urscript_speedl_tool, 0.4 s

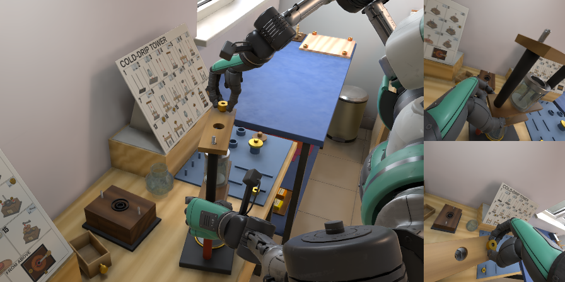R 46 407 770, 0 100 0, -67 0 75, 16, tips 13 31 124, 24 62 125, 7 61 124, -10 42 56, -22 41 51. L 20 581 632, 13 53 84, 99 0 -16, 35, tips 15 -12 124, 15 -78 125, 6 -45 62, -10 -43 56, -22 -42 51. Base. Camera 1565, 2 55 83, 100 -4 0

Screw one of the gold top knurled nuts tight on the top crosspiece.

speedl(in_tool([0.002, 0.000, 0.001, 0.00, 0.00, 1.77]), a=5) # right
rq_move(252) # right
set_thumb([0.004, 0.003, 0.000]) # right
set_index([0.000, 0.000, 0.000]) # right
set_middle([0.000, 0.000, 0.000]) # right
set_ring([0.000, 0.000, 0.000]) # right
set_little([-0.002, 0.005, -0.001]) # right
speedl(in_tool([0.000, 0.000, 0.000, 0.00, 0.00, 0.00]), a=5) # left
rq_move(203) # left
set_thumb([0.000, 0.000, 0.000]) # left
set_index([0.000, 0.000, 0.000]) # left
set_middle([0.000, 0.000, 0.000]) # left
set_ring([0.000, 0.000, 0.000]) # left
set_little([0.000, 0.000, 0.000]) # left
set_base([0.000, 0.000, 0.000])
